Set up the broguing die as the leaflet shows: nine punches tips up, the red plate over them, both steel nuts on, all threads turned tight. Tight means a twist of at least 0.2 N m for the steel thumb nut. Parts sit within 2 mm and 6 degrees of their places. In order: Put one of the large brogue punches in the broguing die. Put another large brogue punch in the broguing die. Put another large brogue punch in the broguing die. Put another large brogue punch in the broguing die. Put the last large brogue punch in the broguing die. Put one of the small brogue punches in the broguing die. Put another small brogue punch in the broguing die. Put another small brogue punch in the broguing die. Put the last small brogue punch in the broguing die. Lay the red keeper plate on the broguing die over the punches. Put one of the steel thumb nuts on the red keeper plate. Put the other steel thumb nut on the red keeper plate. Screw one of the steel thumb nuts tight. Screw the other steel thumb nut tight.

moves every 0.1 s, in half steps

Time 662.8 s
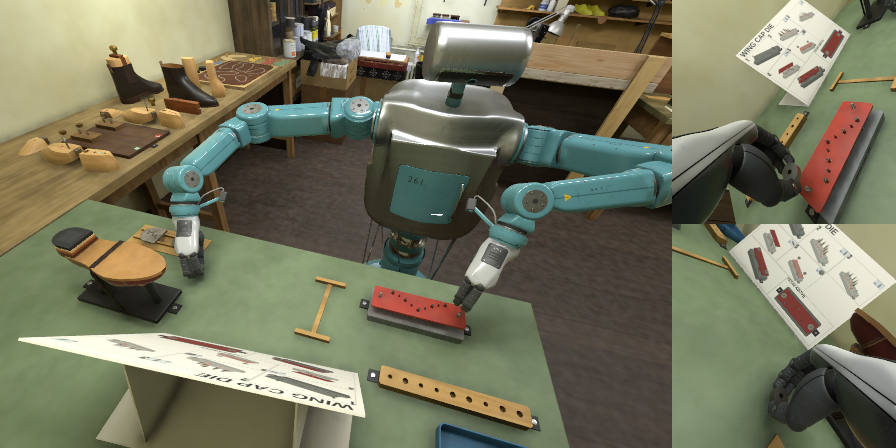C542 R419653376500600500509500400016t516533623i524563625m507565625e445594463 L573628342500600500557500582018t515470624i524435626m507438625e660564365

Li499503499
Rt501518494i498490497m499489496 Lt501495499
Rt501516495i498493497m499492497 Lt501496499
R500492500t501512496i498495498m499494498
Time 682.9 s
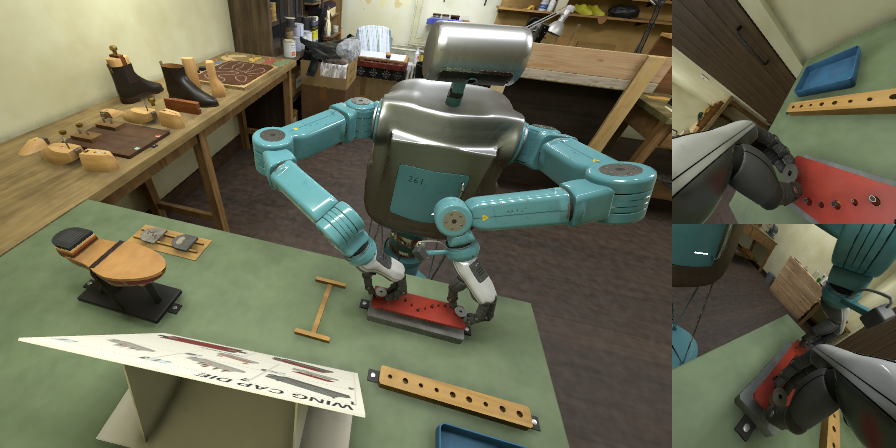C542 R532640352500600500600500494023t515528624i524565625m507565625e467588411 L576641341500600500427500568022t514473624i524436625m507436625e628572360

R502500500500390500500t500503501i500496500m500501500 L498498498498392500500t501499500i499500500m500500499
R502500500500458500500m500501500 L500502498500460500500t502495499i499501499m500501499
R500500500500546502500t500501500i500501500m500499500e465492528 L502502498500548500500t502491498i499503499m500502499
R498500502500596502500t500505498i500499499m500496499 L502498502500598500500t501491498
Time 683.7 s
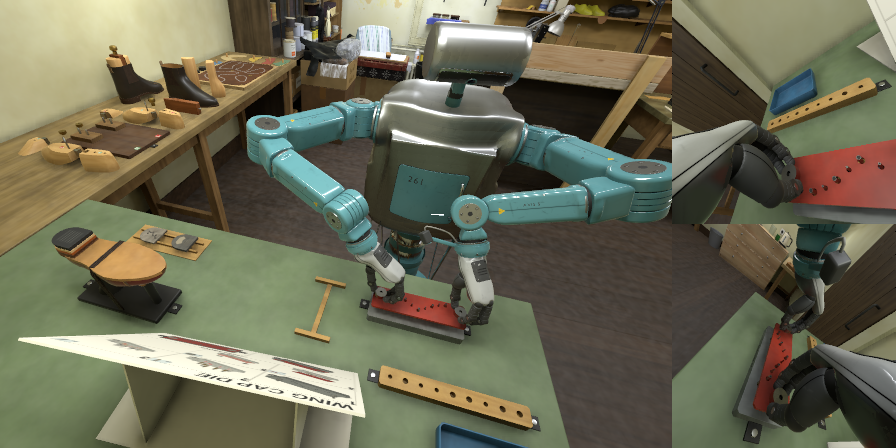C542 R533641353500600500580500440018t516531624i523563625m507565625e463583415 L575641341500600500476500597018t517471624i524438625m506438625e637570360

R498500500500578500500e495474509 L502500500500582500500i499504499
R498500500500580500500 L502500500500584500500
R498500500500584500500 L504500500500586500500
R498500500500592502500 L504500500500592500500t497491498e583506517
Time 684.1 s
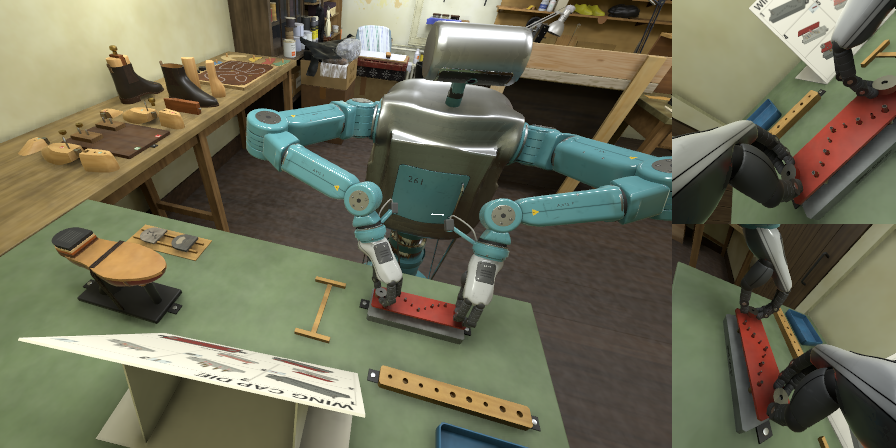C542 R533641353501600501534501406018t516531624i523563625m506565626e463579415 L575641341500600500535500594018t517471624i524438625m506438625e652569362

R498500500500600502500 L504500500500600500500
R498500500500596502500 L504500500500598500500e560494521
R496500500500584502500 L504502500500586500500
R496500500500574502500 L504500500500574502500
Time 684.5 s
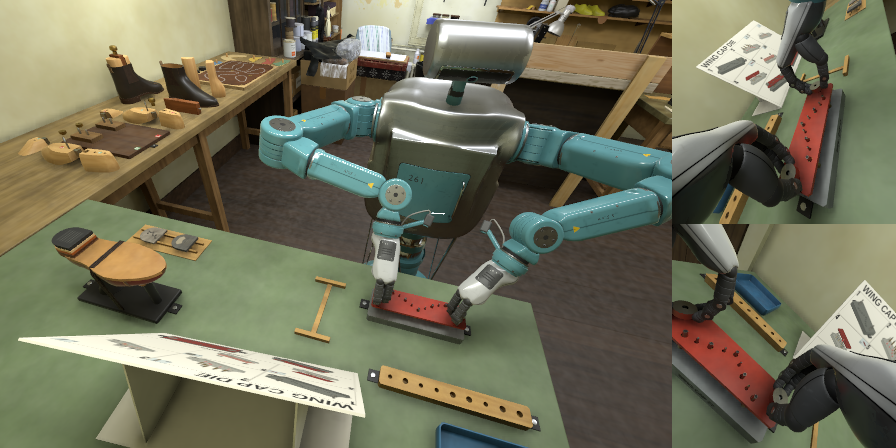C542 R533641352501600500471500404018t516530624i523563625m506564626e472579407 L575641341501600501584499554018t516470624i524437625m506436625e663568365

R498500500500570502500 L504500498500570502500t497493498m501505498
R498500502500570502500e553502462 L502500498498570500500e511536495
R498500502502570502500 L502500498498570500500e511566491
R498500502502570502500e556488468 L502500498500570502500e501582488
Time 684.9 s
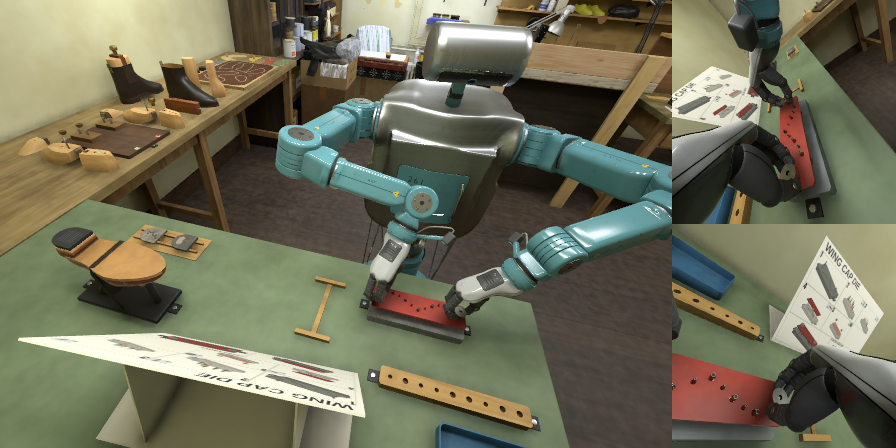C542 R533641352501600500428500430018t516530624i523562625m506564626e483581399 L575641341501600500600499508018t516470624i524437625m507436625e665575365

R498500502502582500500e570464470 L502500498500584500500e477586485
R498500502502600500500t498507498m500495498e580464471 L502500498500602500500t498494498
R498500502502612502500t499503499i500499500m500498499e589464474 L502502498500614502500t499497499i500502499m500502499
R500500504502614502500t500501500i500501500m500501500e581480479 L502502498500614502500t501500500i500499500m500501500
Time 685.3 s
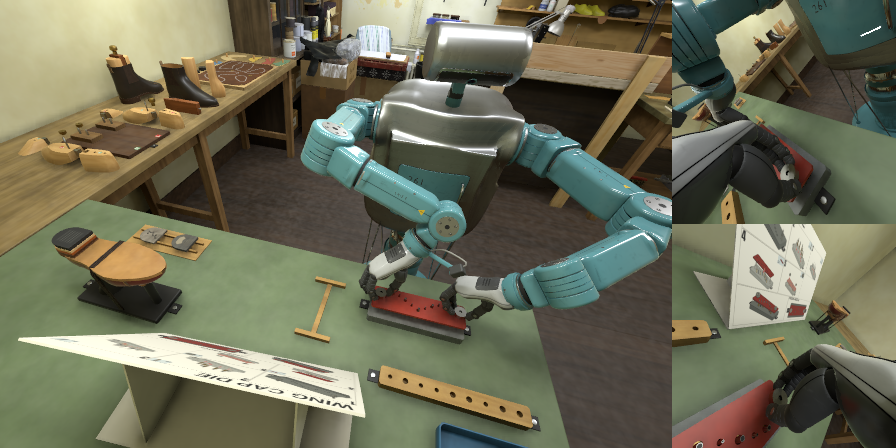C542 R533641352500600500400500495019t516529624i523562625m506564625e499574393 L575641341500600500580500440019t515470624i524437625m507436625e655589360

R500498504500550502500t500499500i500502500 L502500500500552500500t501501500m500499500
R500498502500460500500t500499500i500502500m500502500 L500500500500462500500t500502500i500498500m500499500
R500498500500404500500t500498500i500502500m500503500 L502500500498404500500t500503500i500498500m500498500
R500500500500390500500i500503500m500503500e436470529 L502500500498388500500t500503500i500497500m500497500e584468523
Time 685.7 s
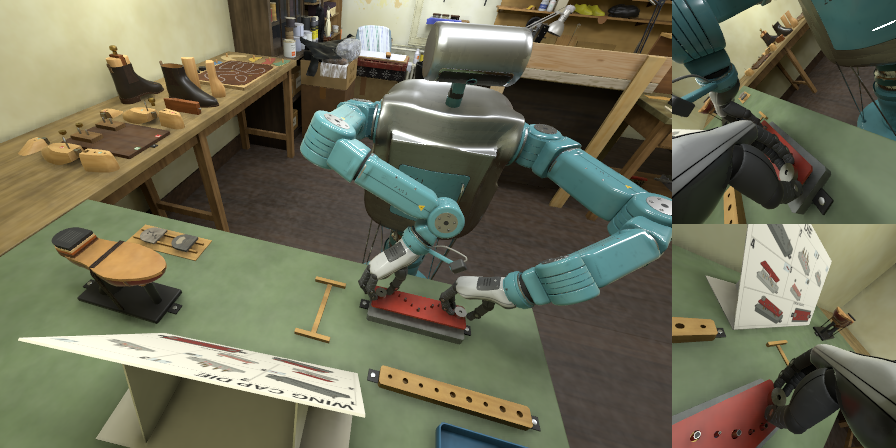C542 R533641352500600500406500467024t516527624i524565625m506566625e498570394 L576641341501600500593499464024t516472624i524434625m507432626e657589361

R500500500500398500500t500499500i500502500 L498498498500398500500i500497500e562438523
R500500502500414500500m500502500 L498498500500414502500e534422518
R500500502500426498500t499499500i500501500m500502500 L500498502500424502500t500501500
R500500500500430498500i500502500 L502500502500430502500e505444511
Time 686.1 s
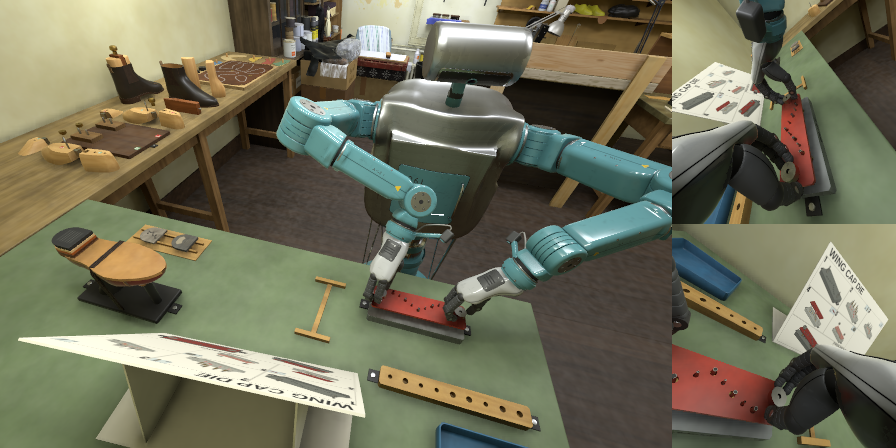C542 R533641353500600500442500418027t516526624i524567625m506569626e486566400 L576641341501600500597499525028t516474624i524432625m507431625e666576365

R500500498500432500500t499499500 L500500502500430502500t499501500
R500500500500432500500 L498500502500430502500m499500500
R500500500500428500500e449496539 L498498500500426500500
R498500500500414498500 L498498498500412500500
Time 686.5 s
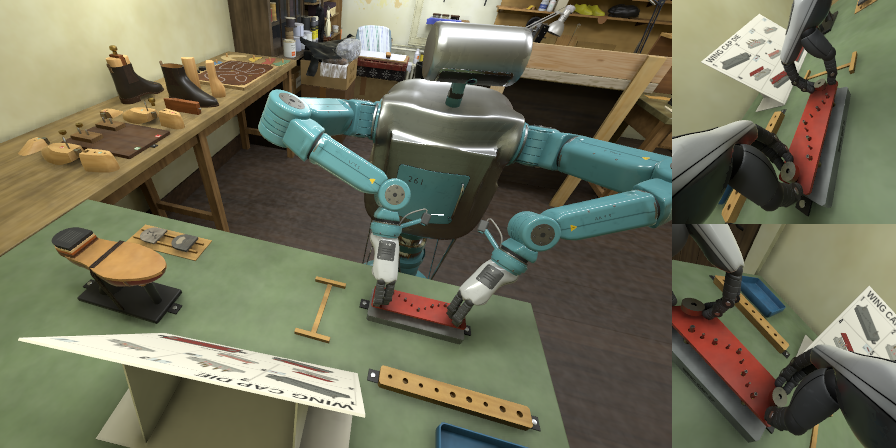C542 R533641352499600500491500400028t516525624i524568625m506569626e475566407 L576641341501600500572499570028t515475624i524432625m506431625e664570365

R500500500502402498500 L498498498500400502500e444498482
R498502502502408500500 L498498498498406502500
R500498498500424500500 L498498500498422502500
R500498498500434498500 L500502500500432500500e441498487
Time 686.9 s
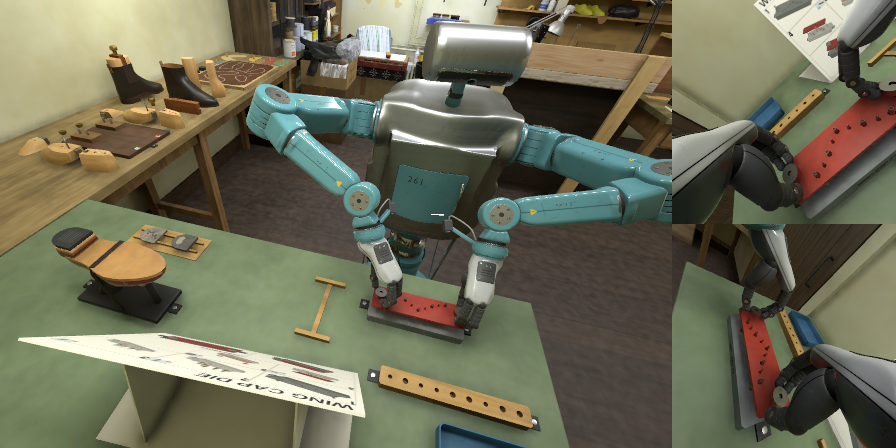C542 R533641353499600501550501413028t516525624i524568625m506569626e467566415 L575640341500600500517500598028t515475624i524432625m506431625e652570361

R500500498500436498500i500500501 L500502500502436500500
R498500498498436500500e484544502 L500500500500436500500
R500500498498436500500e482574498 L500500500500436500500
R500502502500434500500i500498500m500498500e491584491 L500500500500436500500m500501500
